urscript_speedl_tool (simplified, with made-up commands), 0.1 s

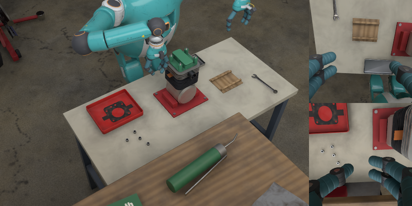R 2 1067 1130, 0 100 0, 84 0 54, 22, tips 0 -19 144, 12 20 145, -12 20 145. L 389 1022 1401, 0 100 -1, -84 0 -55, 81, tips 0 54 146, 12 -45 145, -12 -45 145. Base. Camera 1374, 0 75 66, 100 1 0

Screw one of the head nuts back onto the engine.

right: speedl(in_tool([-0.037, -0.181, 0.219, 0.00, 0.00, 0.00]), a=5)
right: rq_move(217)
right: set_thumb([0.000, 0.000, 0.000])
right: set_index([0.000, 0.000, 0.000])
right: set_middle([0.000, 0.000, 0.000])
left: speedl(in_tool([0.000, 0.000, 0.000, 0.00, 0.00, 0.00]), a=5)
left: rq_move(126)
left: set_thumb([0.000, -0.023, -0.005])
left: set_index([0.000, 0.043, -0.048])
left: set_middle([0.000, 0.042, -0.048])
set_base([0.000, 0.000, 0.00])
